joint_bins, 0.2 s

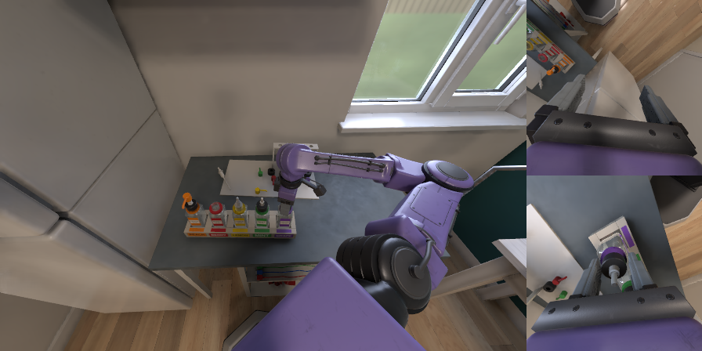R joints 115 95 67 139 -53 -113 48, 337 -324 153, 0 0 -100, -56 83 0, 47. L joints 169 40 50 87 25 -151 100, 379 249 534, 0 0 -100, 0 100 0, 94. Torso joints 722. Base. Head -38 46. Camera 114 -50 659, 55 -43 -72, -61 -79 0

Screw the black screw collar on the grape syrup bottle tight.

132 129 124 128 128 127 44 128 128 128 128 128 128 128 128 255 128 128 128 128 128 128
